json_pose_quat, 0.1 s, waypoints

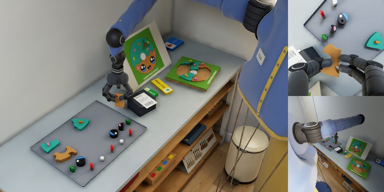R 666 -452 120, 4 0 -100, 99 -14 4, 16, tips 0 -20 159, 15 18 160, -15 18 160. Camera 851 949 1276, -18 -76 -63, -98 22 1
{"arm": {"position": [0.666, -0.452, 0.120], "rotation": [0.015, 0.756, 0.654, 0.015], "gripper": 0.016, "thumb": [0.000, -0.020, 0.159], "index": [0.015, 0.018, 0.160], "middle": [-0.015, 0.018, 0.160]}}

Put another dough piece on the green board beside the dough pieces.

{"arm": {"position": [0.619, -0.472, 0.124], "rotation": [0.009, 0.602, 0.798, 0.019], "gripper": 0.001, "thumb": [0.000, -0.010, 0.154], "index": [0.015, 0.010, 0.157], "middle": [-0.015, 0.011, 0.157]}}
